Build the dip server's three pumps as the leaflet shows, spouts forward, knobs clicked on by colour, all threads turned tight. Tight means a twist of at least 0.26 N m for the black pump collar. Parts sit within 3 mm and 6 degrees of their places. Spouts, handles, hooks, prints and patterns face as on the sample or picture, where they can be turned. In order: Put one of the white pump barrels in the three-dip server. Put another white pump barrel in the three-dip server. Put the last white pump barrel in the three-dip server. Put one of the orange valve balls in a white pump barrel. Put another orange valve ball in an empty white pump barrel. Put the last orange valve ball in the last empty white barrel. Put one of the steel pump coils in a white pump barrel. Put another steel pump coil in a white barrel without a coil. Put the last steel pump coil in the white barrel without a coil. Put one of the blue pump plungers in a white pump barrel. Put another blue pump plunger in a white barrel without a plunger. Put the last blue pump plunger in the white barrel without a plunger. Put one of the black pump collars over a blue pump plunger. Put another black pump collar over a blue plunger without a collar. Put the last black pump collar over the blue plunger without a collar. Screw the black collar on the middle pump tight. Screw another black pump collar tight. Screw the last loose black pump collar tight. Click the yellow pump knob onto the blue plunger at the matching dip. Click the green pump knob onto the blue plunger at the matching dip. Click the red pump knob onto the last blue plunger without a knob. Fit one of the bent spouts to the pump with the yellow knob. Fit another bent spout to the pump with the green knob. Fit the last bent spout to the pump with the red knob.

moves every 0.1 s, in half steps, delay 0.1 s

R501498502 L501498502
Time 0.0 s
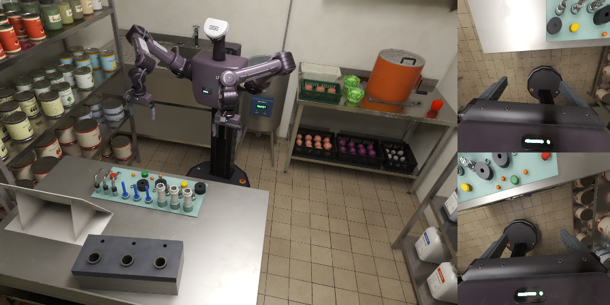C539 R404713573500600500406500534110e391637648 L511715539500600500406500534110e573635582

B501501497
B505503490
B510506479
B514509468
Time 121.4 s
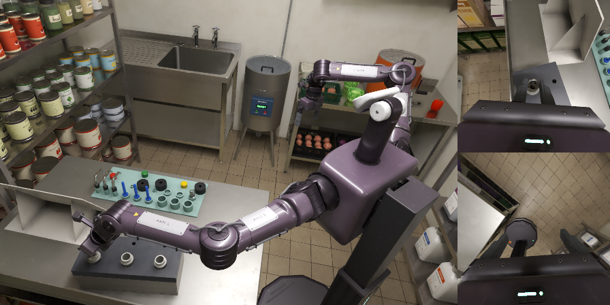C539 R605693549500600500582500557110e672617517 L396728395447582522539500592024e504663357

L504496492
L510492491
L512494492
L511498494
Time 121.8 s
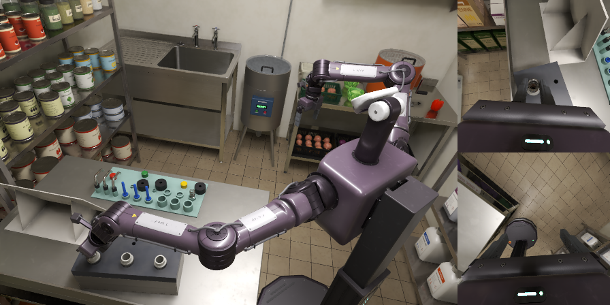C539 R604693549500600500582500557110e673617517 L396728394447582523539499592024e505663357

L511500496
L514500498
L514498498
L513498500
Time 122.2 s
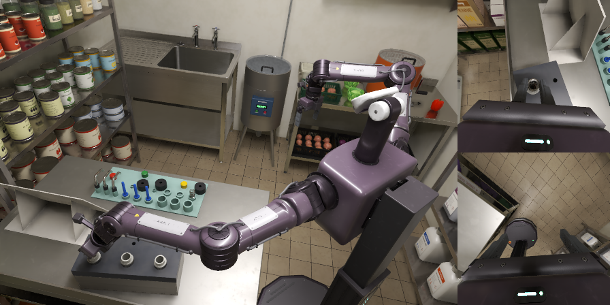C539 R604693549500600500582500557110e673617517 L397729394447581523539500592024e506661355

L512498504
L508498506
L504498507
L503498510
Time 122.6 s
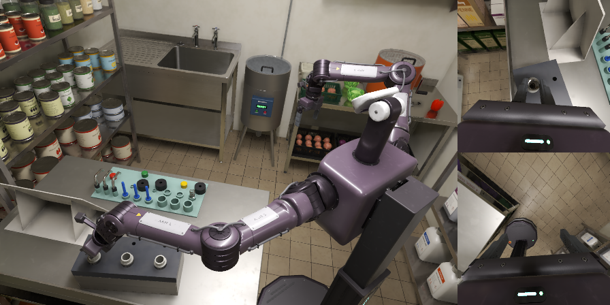C539 R604693549500600500582500557110e673617517 L398729395447582522538500592024e506660355

L501496508
L498496507
L496498506
L495498504
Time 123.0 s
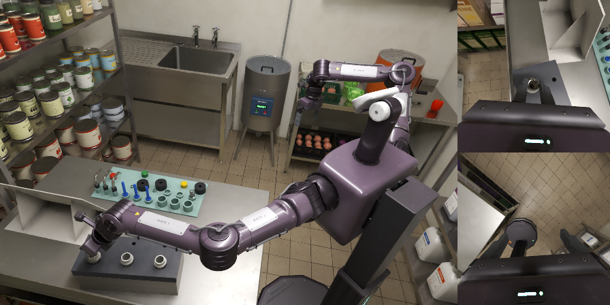C539 R604693549500600500582500557110e673617517 L398729396447582521538501592024e505662356

L496496501
L497496499
L501498497
L506500498
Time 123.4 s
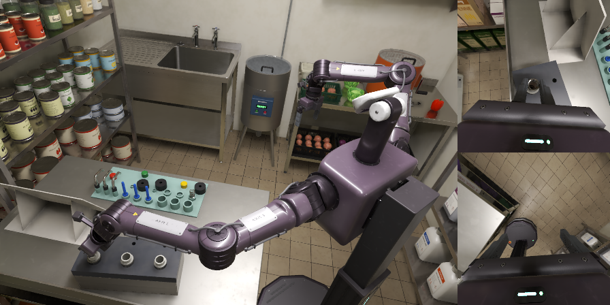C539 R605693549500600500582500557110e673617517 L397729395448583522539500592024e504663357

L508502498
L506502498
L504500499
hold
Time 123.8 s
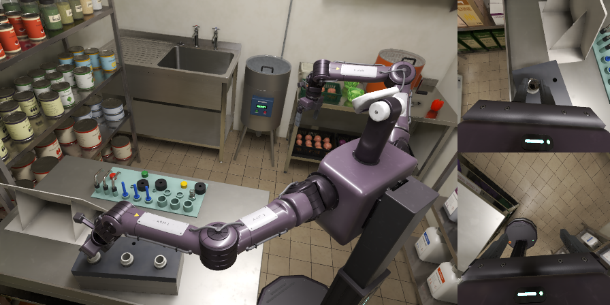C539 R605693549500600500582500557110e673617517 L397730395447582522539500592024e505662356

hold
L504508499
L504518499
L504522501
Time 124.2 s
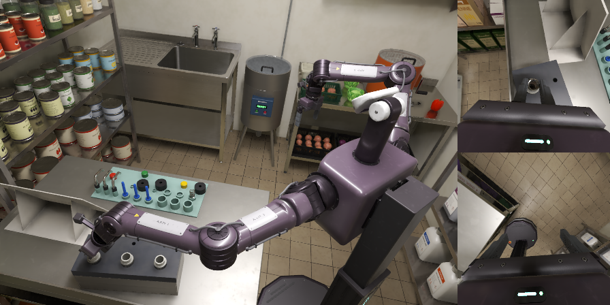C539 R605693549500600500582500557110e673617517 L397730395447582522539500592024e505662356

L504522499
L504516499
L504508499500500500516
L504502499
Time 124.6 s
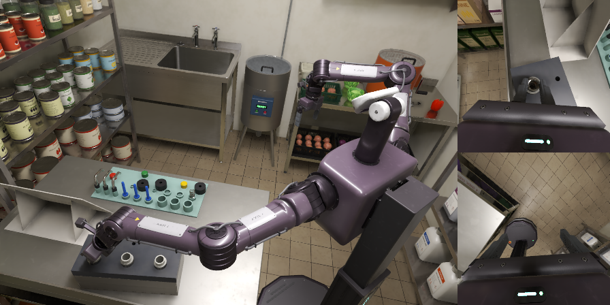C539 R604693549500600500582500557110e673617517 L397736395447582522539500592024e504663357

hold
hold
hold
hold
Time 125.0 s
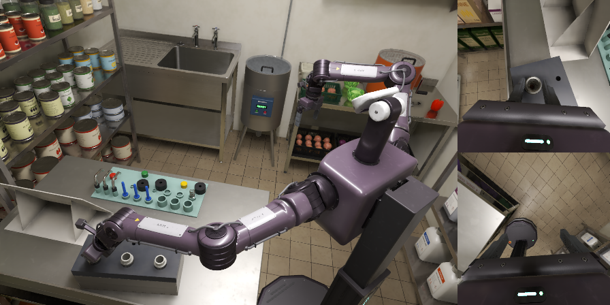C539 R605693549500600500582500557110e673617517 L397736395447582522539500592040e504663357

hold
hold
L508486504
L512478511500502500504
L527482531498506501500
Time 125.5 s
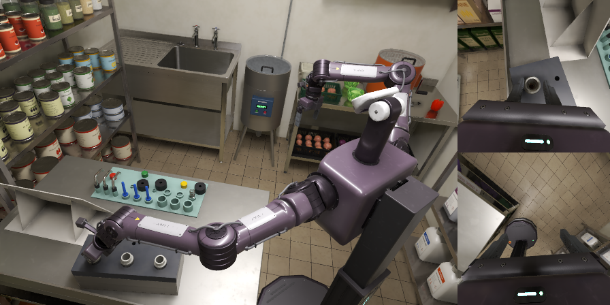C539 R604693549500600500582500557110e673617517 L398735396448582523539500592040e505663357

L545492553497510497500
L560504573496514495500
L565514584497516497500
L569520587494516496500
